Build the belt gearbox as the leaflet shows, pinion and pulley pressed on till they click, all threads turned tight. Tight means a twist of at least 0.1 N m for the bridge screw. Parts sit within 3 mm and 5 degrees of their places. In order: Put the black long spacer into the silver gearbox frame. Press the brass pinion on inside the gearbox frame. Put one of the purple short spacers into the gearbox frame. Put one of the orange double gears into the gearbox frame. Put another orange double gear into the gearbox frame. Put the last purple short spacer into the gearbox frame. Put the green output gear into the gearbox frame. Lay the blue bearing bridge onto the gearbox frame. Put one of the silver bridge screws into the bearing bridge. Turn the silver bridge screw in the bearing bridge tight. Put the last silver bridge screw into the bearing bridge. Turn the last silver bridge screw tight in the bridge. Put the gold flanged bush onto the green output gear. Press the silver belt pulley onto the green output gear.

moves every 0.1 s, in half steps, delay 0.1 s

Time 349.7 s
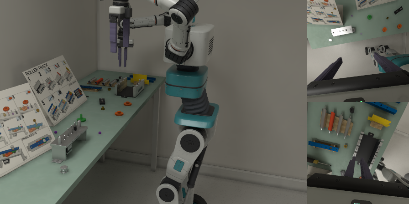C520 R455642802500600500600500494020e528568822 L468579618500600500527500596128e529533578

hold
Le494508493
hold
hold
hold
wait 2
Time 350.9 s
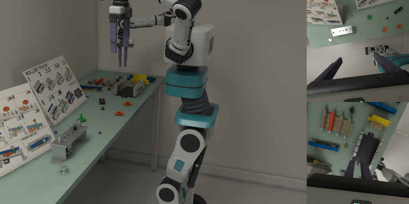C520 R455642802500600500600500494020e527568822 L469578618500600500527500596128e532530581

hold
hold
hold
Le494508493
hold
hold
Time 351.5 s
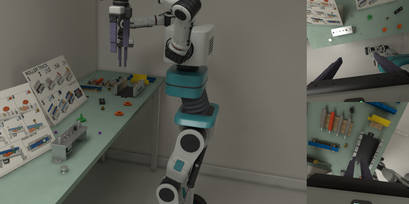C520 R455643802500600500600500494020e527568822 L468579618500600500527500596128e531530581

hold
hold
hold
Le492508493
hold
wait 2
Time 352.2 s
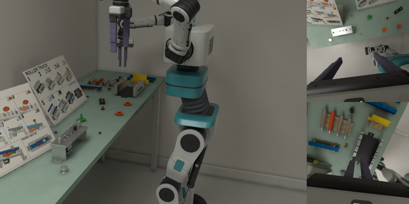C520 R455642802500600500600500494020e528568822 L469579618500600500527500596128e530531580

hold
Le495506496
hold
hold
hold
Le495504496
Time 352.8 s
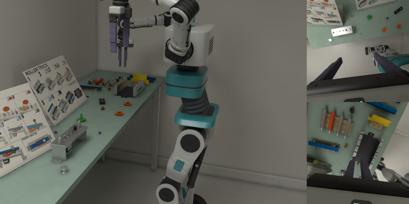C520 R455642802500600500600500494020e527568822 L468579618500600500527500596128e530532579

hold
Le494508493
hold
hold
hold
